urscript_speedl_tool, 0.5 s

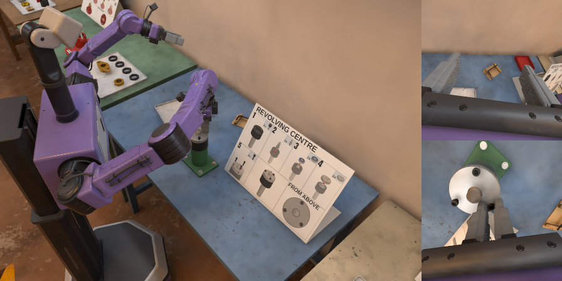R -30 905 965, 0 100 0, 3 0 100, 14. L -138 731 1306, 92 39 5, 20 -35 -91, 94. Base. Camera 1883, -1 71 70, 100 1 0

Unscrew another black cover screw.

speedl(in_tool([0.008, 0.005, 0.001, 0.00, 0.00, 2.23]), a=5) # right
rq_move(218) # right
speedl(in_tool([0.000, 0.000, 0.000, 0.00, 0.00, 0.00]), a=5) # left
rq_move(0) # left
set_base([0.000, 0.000, 0.000])
